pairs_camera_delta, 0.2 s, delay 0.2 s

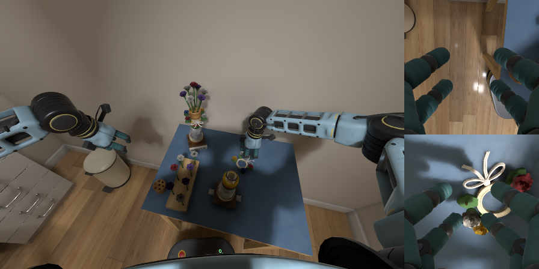R 210 84 700, 0 64 77, 1 77 -64, 36, tips 19 -26 131, 19 26 131, -19 18 133, -19 -18 133. L -296 34 522, 6 37 93, 98 15 -12, 41, tips 19 29 132, 19 -29 131, -19 -28 131, -19 28 131. Base. Camera 650, 0 -63 -78

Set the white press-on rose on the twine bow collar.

R: position x=+0 y=+1 z=+11 rotation rx=+0.8 ry=-0.6 rz=-0.8 grip=-1 thumb thumb_x=+0 thumb_y=+1 thumb_z=-1 index index_x=+0 index_y=+0 index_z=+0 middle middle_x=+0 middle_y=-9 middle_z=-2 ring ring_x=+0 ring_y=+9 ring_z=-2 | L: position x=+0 y=+0 z=+0 rotation rx=+0.0 ry=+0.1 rz=+0.0 grip=-1 thumb thumb_x=+0 thumb_y=+0 thumb_z=+0 index index_x=+0 index_y=+1 index_z=+0 middle middle_x=+0 middle_y=+0 middle_z=+0 ring ring_x=+0 ring_y=+0 ring_z=+0 | base forward=+0 left=+0 turn_left=+0.0
